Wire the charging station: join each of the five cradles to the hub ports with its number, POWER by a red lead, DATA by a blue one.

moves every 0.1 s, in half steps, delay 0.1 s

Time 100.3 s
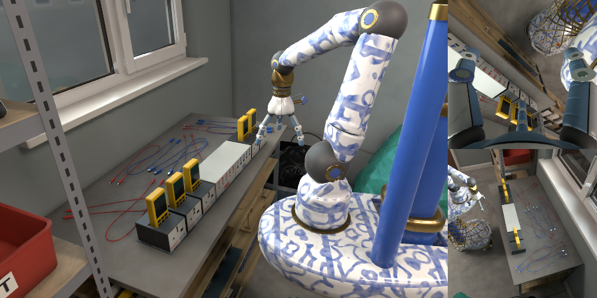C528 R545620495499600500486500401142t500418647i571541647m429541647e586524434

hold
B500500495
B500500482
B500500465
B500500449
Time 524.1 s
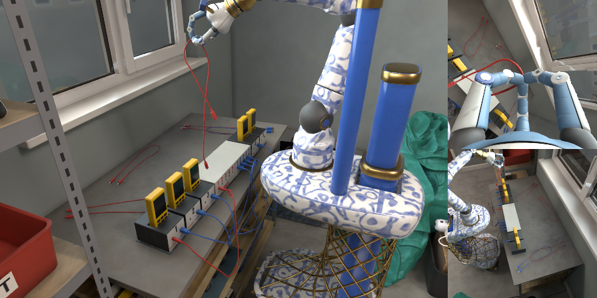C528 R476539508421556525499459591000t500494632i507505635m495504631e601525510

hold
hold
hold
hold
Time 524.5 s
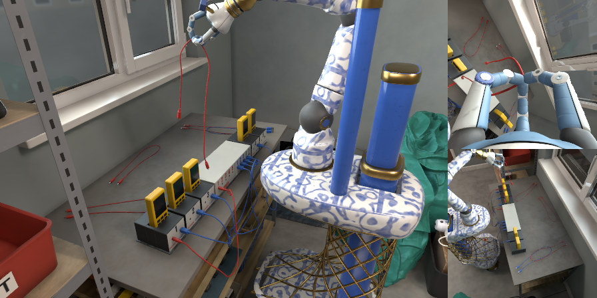C528 R476539508421556525499459591000t500494632i507505635m495504631e601525510

hold
hold
hold
hold
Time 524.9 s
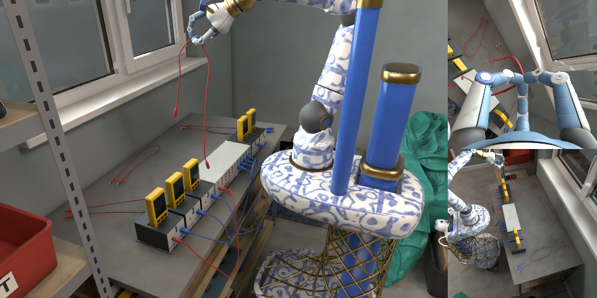C528 R476539508421556525499459591000t500494632i507505635m495504631e601525510

hold
hold
hold
hold
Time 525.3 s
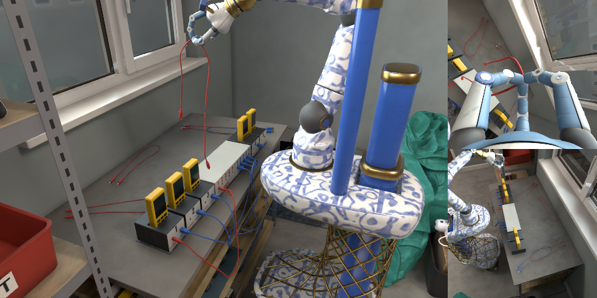C528 R476539508421556525499459591000t500494632i507505635m495504631e601525510

hold
hold
hold
hold
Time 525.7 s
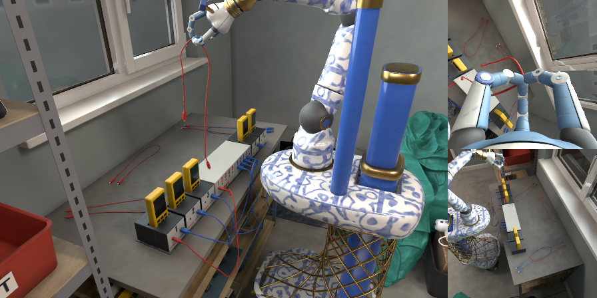C528 R476539508421556525499459591000t500494632i507505635m495504631e601525510

hold
hold
hold
hold
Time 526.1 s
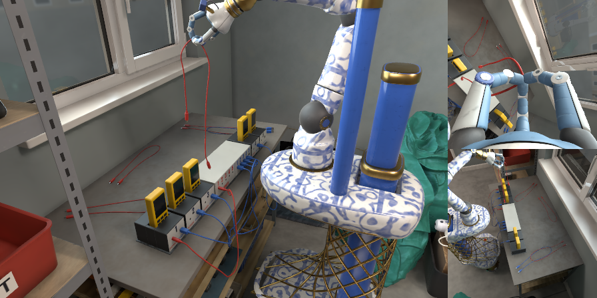C528 R476539508421556525499459591000t500494632i507505635m495504631e601525510

hold
hold
hold
hold
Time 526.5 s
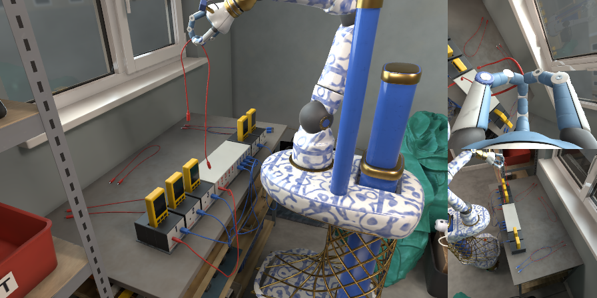C528 R476539508421556525499459591000t500494632i507505635m495504631e601525510

hold
hold
hold
hold
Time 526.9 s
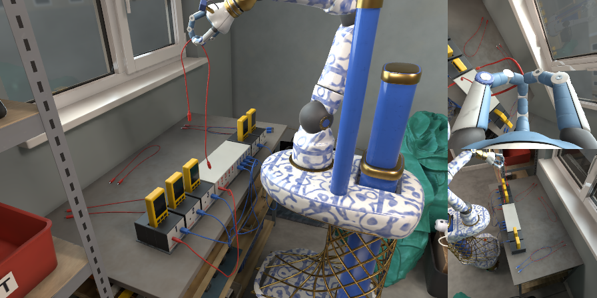C528 R476539508421556525499459591000t500494632i507505635m495504631e601525510

hold
hold
hold
hold
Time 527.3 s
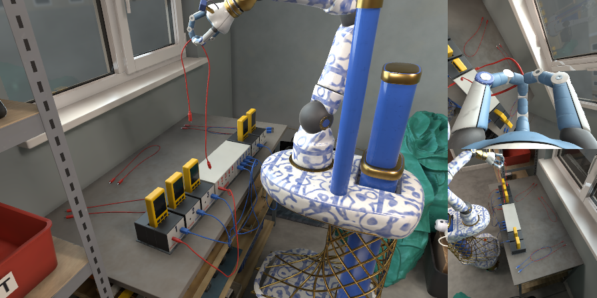C528 R476539508421556525499459591000t500494632i507505635m495504631e601525510

hold
hold
hold
hold
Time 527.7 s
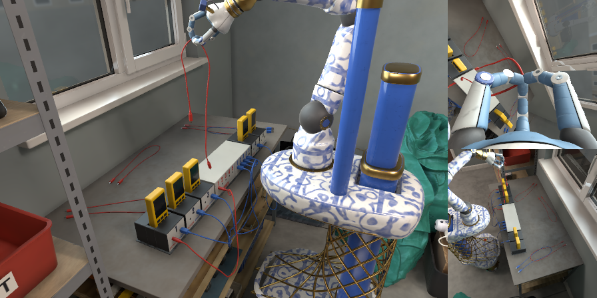C528 R476539508421556525499459591000t500494632i507505635m495504631e601525510

R480502507500502500500
R458506515499502498500
R435510522499502496500
R423510527499502496500
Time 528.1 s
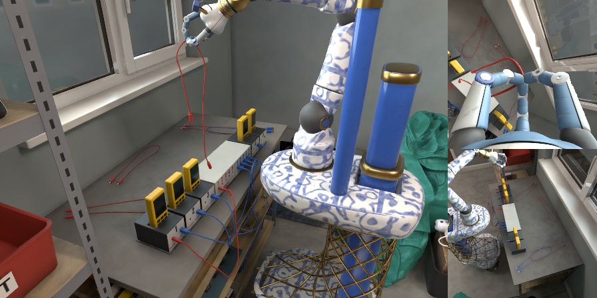C528 R468540511423558525500459591000t500494632i507505635m495504631e594523507

R414512529499504496500t500517485i475484472m520488480
R411512529498504494500t500519484i474483470m522487478
R413514530498502494500m522487477
R413514530499502496500
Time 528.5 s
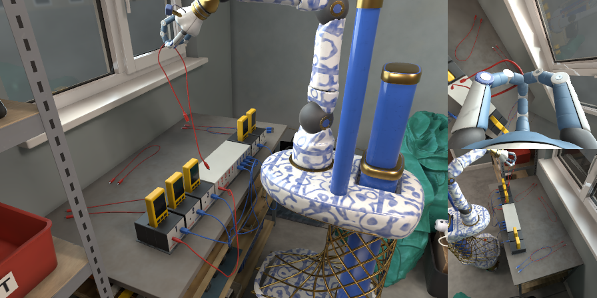C528 R449543517426562526500461592000t500494632i507505635m495504631e574520501

R413512530497504497500
R413512530497504497500
R413516530499502496500
R415522530498502494500
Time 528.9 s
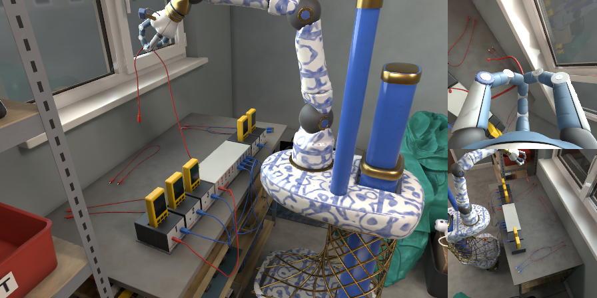C528 R430546524430566527500462593000t500494632i507505635m495504631e552524495

R426538527496502493500
R440558525497502490500
R459572522494502487500
R474582522493502485500
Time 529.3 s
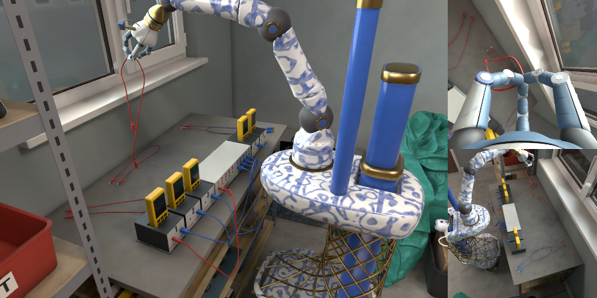C528 R417558529436573526499466594000t500494632i507505635m495504631e534531496

R492584528494502487500t500516487i477485475m518489482e471518504
R503580534495502488500t500512490i481487481m514491487e485510505
R514578541497502490500t500509493i485490486m510493492
R519576547498502491500t500510492i483489484m512493490
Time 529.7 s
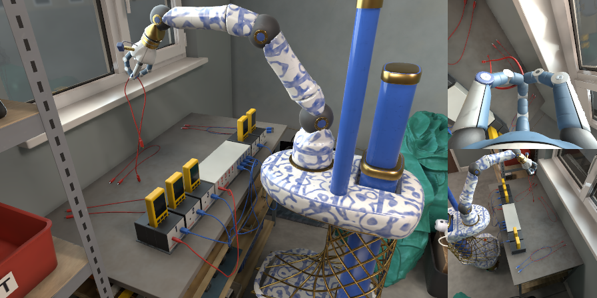C528 R417576537444579524497470595000t500494633i507505635m494504631e529534498

R522576547496500493500
R523576546495500491500t500510492i484490485m511493491
R523574549495502491500t500511492i483489485m512493490
R523574549496502493500t500510493i484490486m511493492
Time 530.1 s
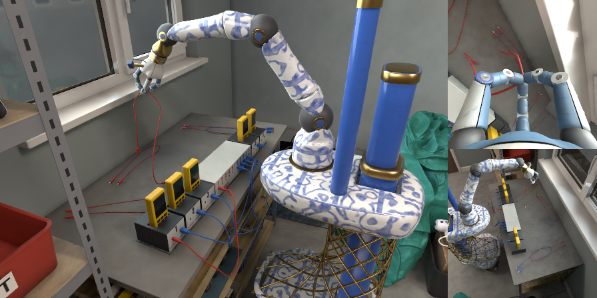C528 R422593547449583522496473596000t500494633i507505635m494504631e528535502

R526570552498502494500
R528566555498502494500
R531562558498502494500
R532562562498502494500
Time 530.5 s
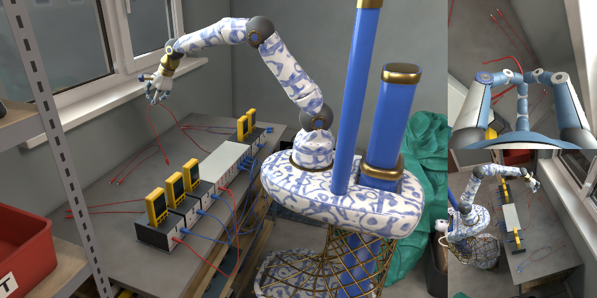C528 R428608559453586521496475597000t500494633i507505636m494504632e527536508

R531560560498500494500
R531558560499500496500
R532560562499502496500
R534560561497502497500
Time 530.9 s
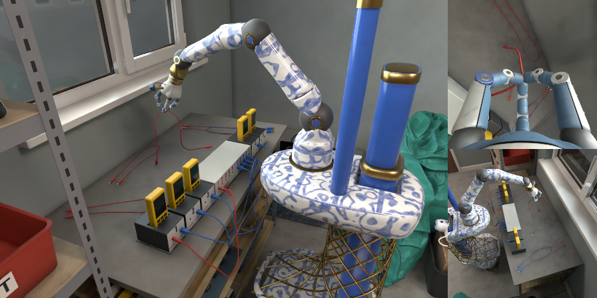C528 R435622572456588520496476597000t500494633i507505636m494504632e525540516

R532560562497502497500
R532560562498502494500m511493491
R532560562498502494500
R532556562499502496500
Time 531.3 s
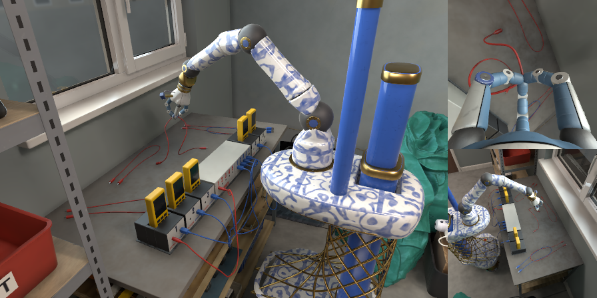C528 R442635585460590519497478598000t500494633i507505636m494504632e523545526

R535554565499502496500
R538554565497502497500
R536552567497502497500
R536550567
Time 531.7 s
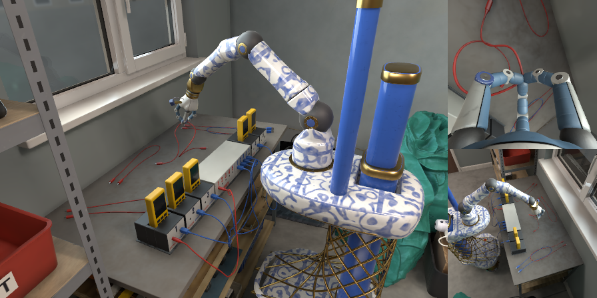C528 R450647600463591518497480598000t500494633i507505636m494504632e522552537

R538552565499502496500
R539552567
R536552567497502497500
R535550565
